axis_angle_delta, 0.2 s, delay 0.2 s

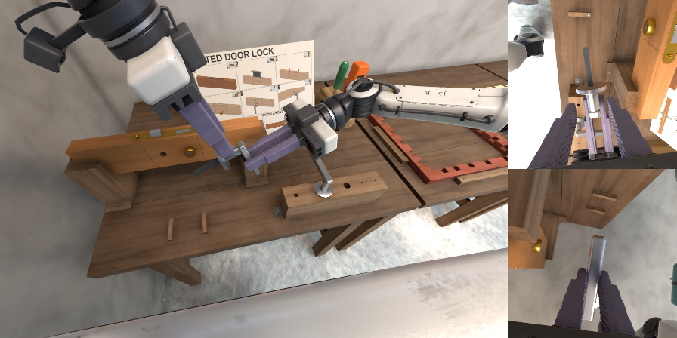R 399 -45 207, -19 92 -34, -98 -20 0, 17. L 387 4 288, 7 -33 -94, 98 21 0, 44. Base. Head -10 53. Camera 143 -12 519, 59 -10 -80, -17 -99 0

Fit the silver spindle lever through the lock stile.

right position: 0.0 0.0 0.1; rotation: 0.90 -0.01 0.44 0.1; gripper: 0.0
left position: 0.2 -1.0 -3.0; rotation: 0.58 -0.04 -0.81 0.4
base: 0.0 0.0 0.0
